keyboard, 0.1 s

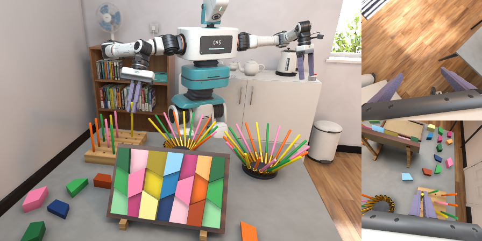R -196 363 959, -17 89 -43, -98 -11 15, 8. L 708 307 1387, 18 97 -19, -72 0 -70, 128. Base. Camera 598, 1 39 92, 100 -1 0

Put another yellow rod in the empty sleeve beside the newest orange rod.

R> d22 r3 s7 i3 q2 j1 x8
